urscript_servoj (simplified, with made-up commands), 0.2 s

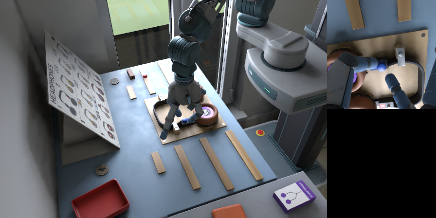R joints 73 -105 38 96 0 46 86, 465 61 46, -1 0 -100, 59 -81 0, 28, tips 0 -23 158, 124 0 138, 0 23 158, -124 0 138. Torso joints 552. Camera 716 716 768, -19 -69 -70, -95 31 -5
servoj([1.2781, -1.8283, 0.6691, 1.6732, -0.0045, 0.8057, 1.4953])
rq_move(211)
set_thumb([0.000, -0.023, 0.158])
set_index([0.124, 0.000, 0.138])
set_middle([0.000, 0.023, 0.158])
set_ring([-0.124, 0.000, 0.138])
set_torso([0.552])

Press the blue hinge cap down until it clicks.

servoj([1.2761, -1.8265, 0.6591, 1.6739, -0.0047, 0.8169, 1.4958])
rq_move(229)
set_thumb([0.000, -0.017, 0.158])
set_middle([0.000, 0.017, 0.158])
